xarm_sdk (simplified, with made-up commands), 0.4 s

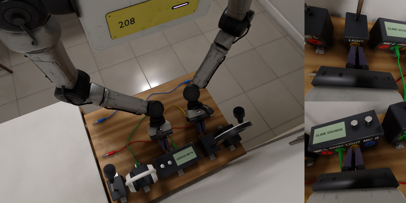R 263 -24 51, 85 -5 -52, -6 -100 0, 6. L 260 159 50, 86 -7 -51, -9 -100 0, 5. Base. Camera 396 -144 910, -37 17 -91, 40 91 0
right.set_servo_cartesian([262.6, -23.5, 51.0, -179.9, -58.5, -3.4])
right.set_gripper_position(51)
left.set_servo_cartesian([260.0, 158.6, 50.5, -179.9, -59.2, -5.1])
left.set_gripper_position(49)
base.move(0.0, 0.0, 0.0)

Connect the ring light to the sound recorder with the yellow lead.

right.set_servo_cartesian([258.7, -23.6, 50.3, -179.9, -58.0, -3.4])
right.set_gripper_position(169)
left.set_servo_cartesian([256.0, 157.6, 49.5, -179.9, -58.8, -5.2])
left.set_gripper_position(166)
base.move(0.0, -0.1, 0.0)
